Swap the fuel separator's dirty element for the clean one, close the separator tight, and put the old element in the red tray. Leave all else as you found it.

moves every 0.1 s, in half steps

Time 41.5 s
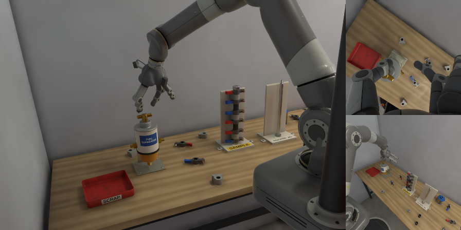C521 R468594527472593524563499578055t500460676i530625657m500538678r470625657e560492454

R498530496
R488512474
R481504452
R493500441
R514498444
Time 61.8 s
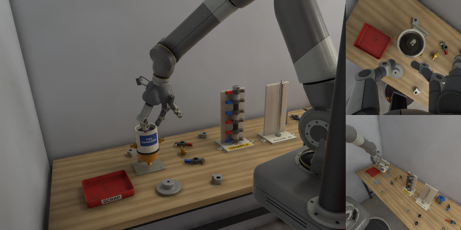C521 R473600499474594522564499577038t500468675i530625657m500529677r470623659e564485440

R467446556503498505500t500507499i500498502m500491498r500500499
R474458549505498504500t500499501i500500499m500501501r500502498
R481480534t500499501i500504496m500502501r500504496
R487502521503500503500i500504496r500505496
R494516510i500503497r500505496
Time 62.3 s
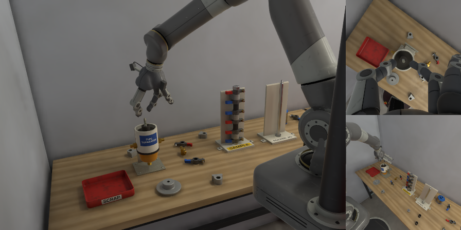C521 R467591511471593524562499578035t500470676i530621660m500528678r470622660e562487444

R499520502i500503497
R500514500m500501500r500501499
R500506500i500503497r500501499
hold
Ri500503497
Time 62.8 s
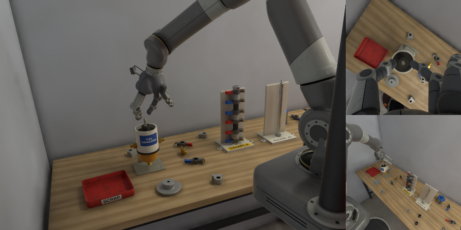C521 R467594511471592525563499578036t500469676i530619662m500529678r470623658e561488445

Ri500503497
Ri500503497
Ri500503497
Ri500503497
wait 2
R500514500
R500530500
R502544501i500506495e493512520
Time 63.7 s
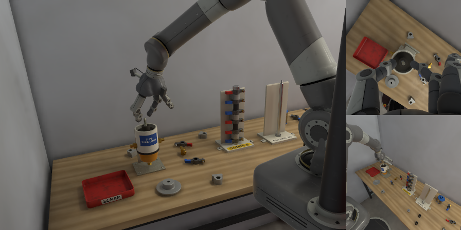C521 R466598511471592525562499578036t500469676i530616665m500529678r470623658e560489446

R503550500e490512521
R503544500
R500530500i500505496
R498516499i500505496
Ri500505496
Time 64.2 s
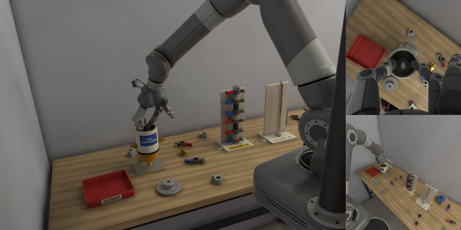C521 R467607512471592525563499578035t500471676i530621661m500528678r470623658e558491450

Rt500498500i500504496
Rt500503500m500497500
Rt500504500m500496500
hold
Rt500498500m500496500
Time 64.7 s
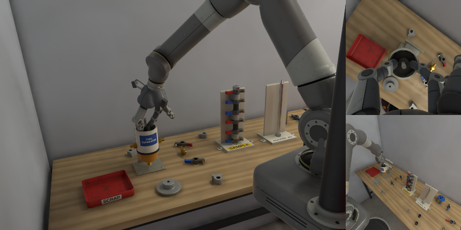C521 R467608511471592525563499578030t500474676i530624657m500526678r470623658e558491450

Rt500506498i500498502m500489497r500499500
Rt500515495i500493506m500476491r500496503
Rt500523491m500468485r500493506
Ri500492506m500469486r500494505
Rt500523491i500492506m500468486r500495504
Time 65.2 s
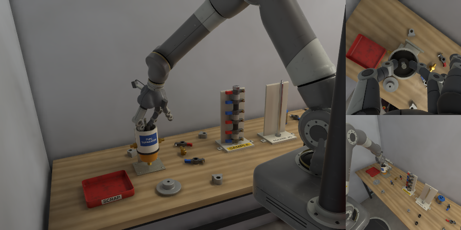C521 R467608511471592525563499578025t500475675i530616664m500523677r470614666e558491450

Ri500492506r500495504
Rt500522492i500492505r500495503
R500496500i500492505
R500484500i500492505r500499500
R500470500i500492505
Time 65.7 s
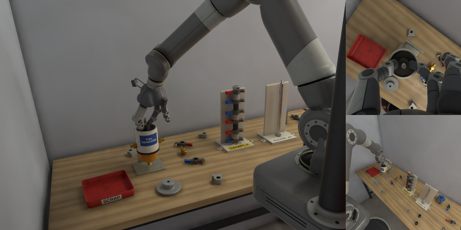C521 R467606511471592525563499578025t500475675i530606671m500523677r470603673e558491449

R503446500i500492504
R501424498
R500414500i500496502
R502414501i500496502
R502414501
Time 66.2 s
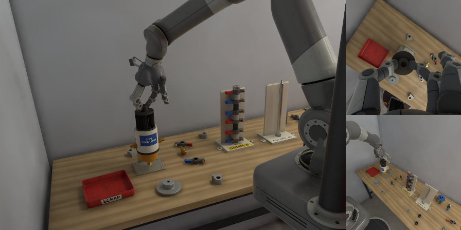C521 R467584511471592525563499578025t500475675i530596676m500524677r470602674e564486443

R500414500
R495416496500496500500
R491426492498492499500
R482450484498488499500
R474482475500480500500
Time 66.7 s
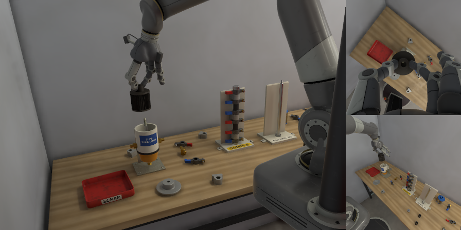C521 R464566509469592522556499583025t500475675i530595677m500524677r470602674e567484440

R465516467500472500500
R459542462500468500500
R455558461500466500500
R454566458499464502500
R456568457499464502500e479522537
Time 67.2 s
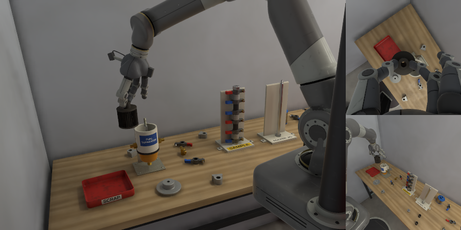C521 R452580498464593511527499596025t500475675i530595677m500524677r470602674e562488445

R456568457499464502500e476526540
R454566458500464500500e470530538
R454566458502466501500
R454566458500466503500
R456568459499464502500
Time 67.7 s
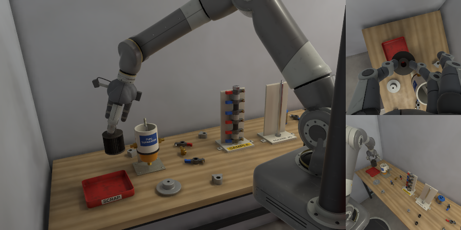C521 R439599486462592498493499600025t500475675i530595677m500524677r470602674e553497456

R456570459500464500500
R457574461500468500500
R466578468499476502500
R480578480499484502500
R491558492
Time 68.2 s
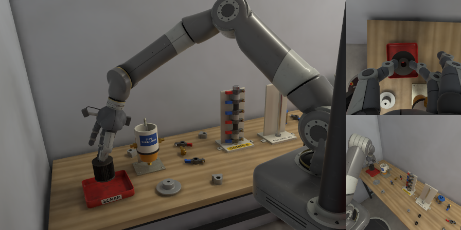C521 R429620477464593489469500595025t500475675i530595677m500524677r470602674e541510465

R498536499502498501500
R501514498
hold
R500498500
hold
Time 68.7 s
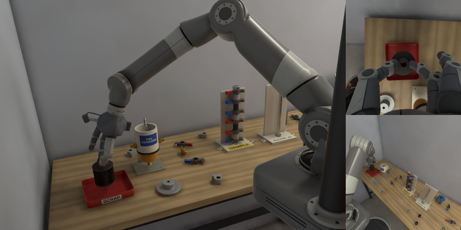C521 R429623477463592489469499595025t500475675i530595677m500524677r470602674e539512466

R502502501
R502510501
R501520498
R500534497
R500540500
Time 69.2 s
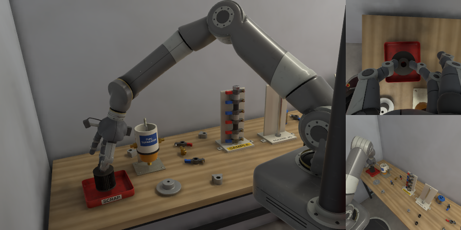C521 R429629477464592489469499595025t500475675i530595677m500524677r470602674e538514467

R500534500
R500522500t500516494m500475490r500505497
R500510500t500506498m500491497r500502499
Rt500499500m500501500r500501500
Rt500498500m500502500
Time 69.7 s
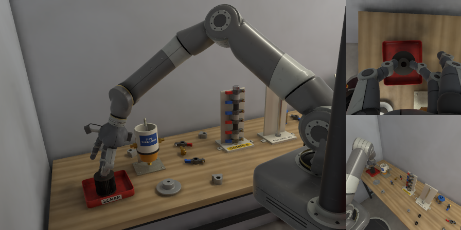C521 R429633477463592489469499595028t500474675i530595677m500526677r470603674e536517468

Rt500497500m500502500
Rt500496500m500503500r500498501
Rt500492500i500515492m500506500r500511493
Ri500522487r500513491
Ri500523486
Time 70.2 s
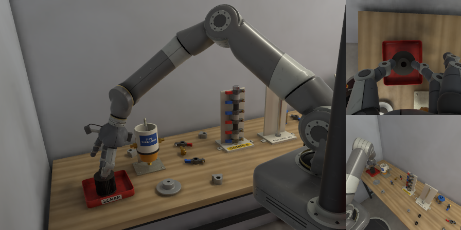C521 R429633477463592489469499595042t500467675i530610668m500532678r470612668e536517468

Ri500515489r500509493
Ri500510492r500511491
Ri500506495
hold
Rr500503497
Ri500500499
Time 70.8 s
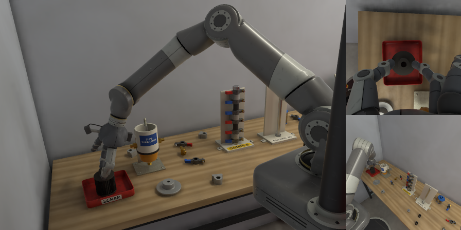C521 R429633477463592489469499595044t500465675i530624657m500532678r470624658e536517468

R503498500
R503486500i500501499
R500468500i500503497e511488499
R500440500i500503497e518476492
R500420500i500505496e523466483
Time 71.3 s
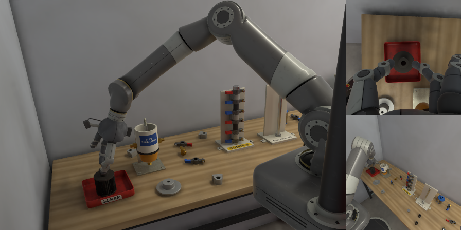C521 R429626477463592489469499595044t500465675i530621661m500532678r470625657e539513467

R503404500i500503497e525462480
R509400505501502498500e531460479
R523404517500506500500i500504496
R540416527500508500500t500498501i500503497m500502501
R561438542498512499500
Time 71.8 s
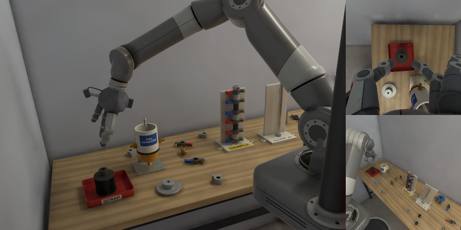C521 R434600480463592492473498596045t500465675i530620661m500533678r470625657e549502461

R575458551498516499500
R581472556500518500500i500503497m500501500
R584480556500518500500
R586486556498518499500i500503497
R585486557498518499500i500506494
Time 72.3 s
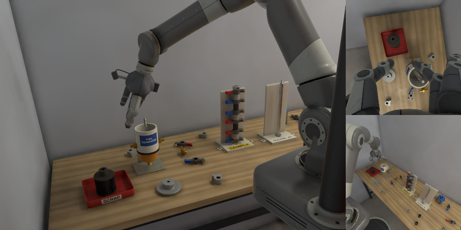C521 R455592494461592497488498599048t500463676i530618663m500534678r470625657e566491456

R585486557498518499500
R585486557498518499500
R585484557501518498500
R585484557501520498500
R584484556498520499500
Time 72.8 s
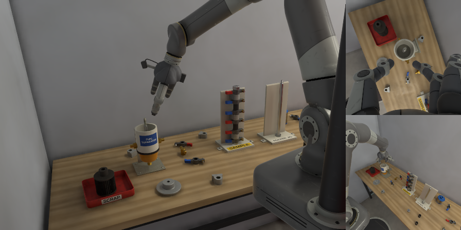C521 R481588511462592505508498600048t500463676i530619662m500535678r470625657e578486450

R584484556498518499500e535490487
R585486557500518500500
R585484557500518500500
R584484556501518498500
R584486559501520498500
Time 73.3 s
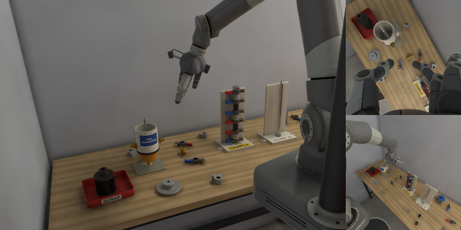C521 R505583527463592511526498597048t500463676i530619662m500535678r470625657e585483446

R585486557498520499500
R585486557498518499500
R584484556500518500500
R584484556500520500500
R584484556500520500500
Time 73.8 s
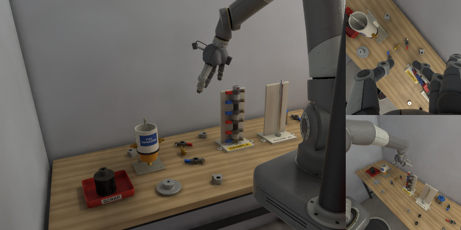C521 R529579543466592517543499590048t500463676i530619662m500535678r470625657e590483445

R584484559501518498500
R585486557501518498500
R584486556500518500500e523508520
R584484556500520500500
R587484559500520500500
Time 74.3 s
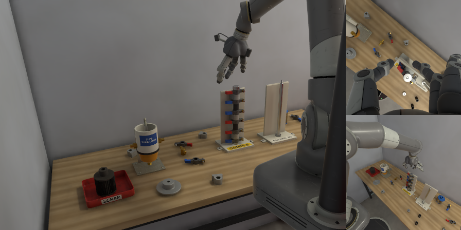C521 R553575559469592523559499581048t500463676i530619662m500535678r470625657e595485450

R584486556500518500500
R582486558501518498500
R584484559501520498500
R584484556500520500500
R585486557500518500500
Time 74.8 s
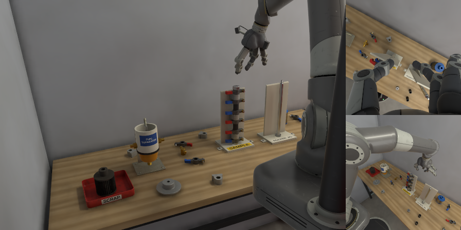C521 R577570575474592528573499569048t500463676i530619662m500535678r470625657e600489458

R584486559501518498500
R582484558501520498500
R584484556500520500500e527530539
R585484557500520500500e529536543
R585486557503518500500
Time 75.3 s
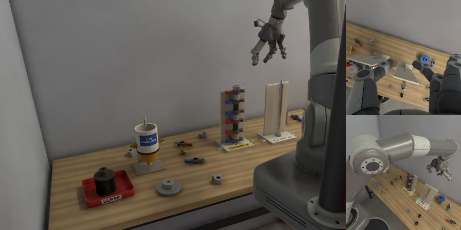C521 R601566591480593532584500554048t500463676i530619662m500535678r470625657e607498470

R582486558503518500500
R581484556500520500500
R576490552500518500500
R570494550501516498500
R564504545501514498500
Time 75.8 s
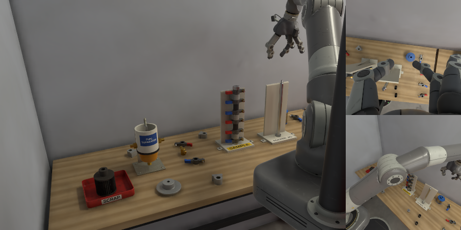C521 R623563605486593535592500539048t500463676i530619662m500535678r470625657e613514486

R557524541503512500500
R548546536503512500500
R533560523500508500500
R516560512500504500500
R506544505
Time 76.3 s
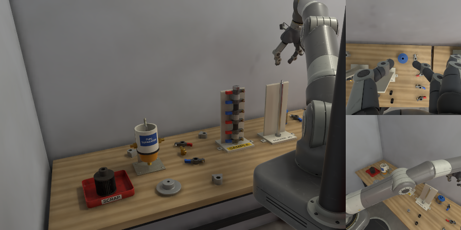C521 R634576613488593536595500531048t500463676i530619662m500535678r470625657e617529494

R502524501
R500510500
R500504500
hold
hold
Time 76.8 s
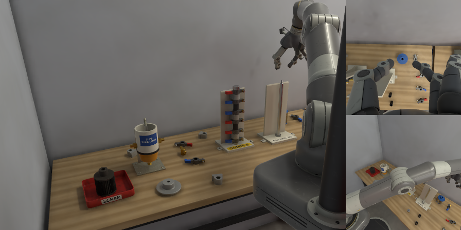C521 R634579613489592536595500531048t500463676i530619662m500535678r470625657e617527493

hold
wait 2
R500512500
R500526500
R500550500
R498570499
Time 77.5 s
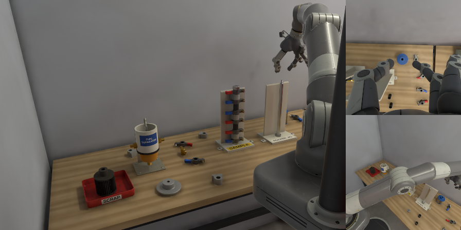C521 R635585613489592536595499531048t500463676i530619662m500535678r470625657e617526493

R498586499
R499592502
R500596500
R500594500e515518505
R500586500e516522506
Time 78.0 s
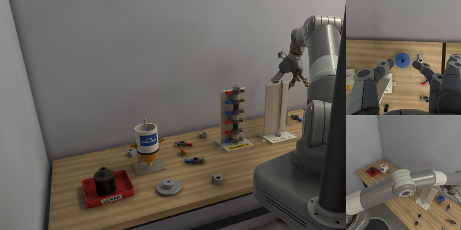C521 R634611613489592536595500531048t500463676i530619662m500535678r470625657e620529493

R501578498
R498554499
R497530500
R500512500
hold
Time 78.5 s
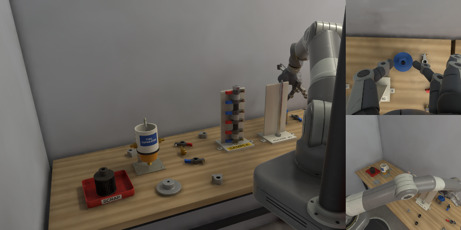C521 R634624613489592537595500531048t500463676i530619662m500535678r470625657e621534495

hold
R498500499
hold
hold
hold
R500510500t500503499m500496499
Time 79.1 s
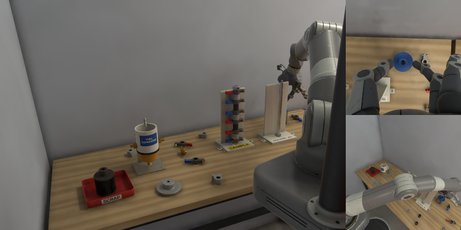C521 R634624613489592537595499531048t500463676i530619662m500535678r470625657e621533495

R500520500t500510497i500503497m500485496r500496504
R500532497t500504499i500506495m500495499r500500501
R500536497t500512497i500503497m500485496r500495504
R500532500t500498501i500508493m500506502r500501499
R500522500i500504497r500503497
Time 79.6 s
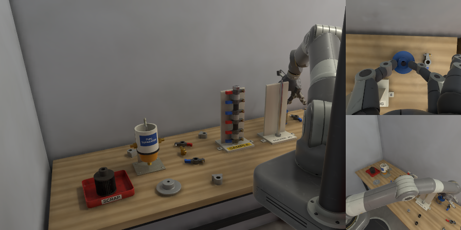C521 R634632613489592537595499531027t500472674i530622659m500522675r470619662e622536496

R498514499m500510503r500505496
Rr500505496
Rm500501500
Rt500503500m500496500
Rt500507500m500493500
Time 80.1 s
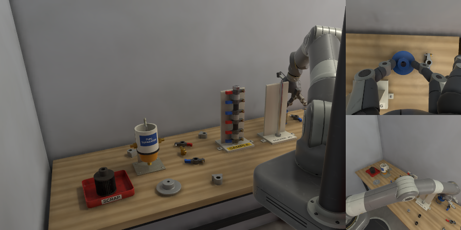C521 R634634613489592537595499531038t500469675i530625657m500530678r470623658e622537496

Rt500505499i500498502m500491498r500500499
Rt500502500i500501500m500498500r500501498
Rt500504500
Rt500507498i500498502m500490497r500503498
Rt500515495i500495505m500476491r500500499
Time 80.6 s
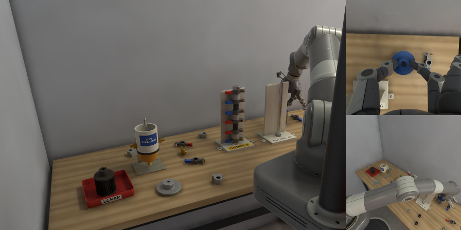C521 R634634613489592537595499531028t500474675i530623658m500525677r470621661e622537496

Rt500521492i500491507m500466485r500496503
Ri500491507m500468486r500492506
R500498500t500522492i500492506m500468486r500492506
Ri500492505r500492506
Ri500492505r500492505
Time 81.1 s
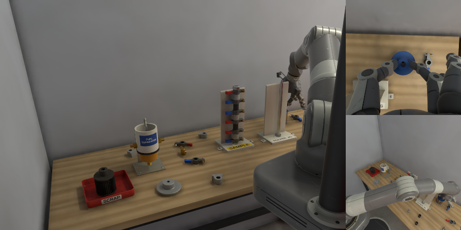C521 R634634613489592537595499531025t500475675i530610668m500523677r470611668e622537497

Rt500521492i500492505r500492505
R500496500i500492505r500492505
R500484500i500492505r500492505
R500466500i500493504
R498438499
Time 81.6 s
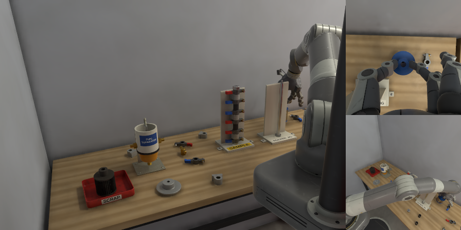C521 R634629613489592537595500531025t500475675i530599675m500523677r470600675e622536496

R500412500
R501398498
R501394498
R497394497
R491392495
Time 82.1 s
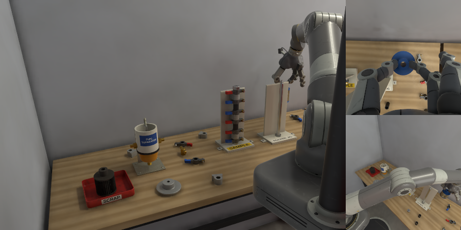C521 R634600613489592537595499531025t500475675i530598675m500523677r470599675e619526492

R479396487500498500500
R469400481
R455408472500496500500
R445416466498494499500
R438422462497494500500e476450461
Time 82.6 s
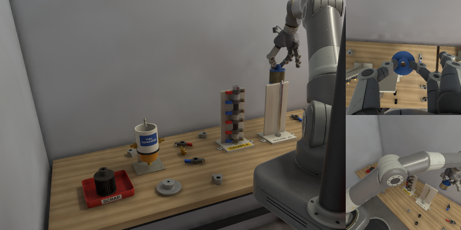C521 R624577607488592537594499533025t500475675i530598675m500523677r470599675e612513484

R432426460499496502500e478450458
R432430457499496502500
R428432454500494500500
R424440453498492499500
R418450451497492500500
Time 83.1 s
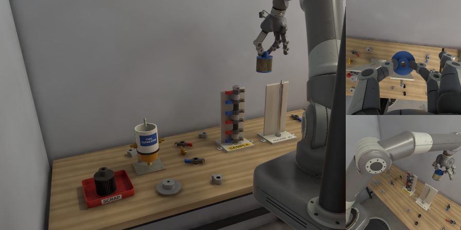C521 R604558595486592536592499538025t500475675i530598675m500523677r470599675e605498471

R417464450499492502500
R412474446499490502500
R411484444500490500500
R411492444498490499500
R409498443497490500500
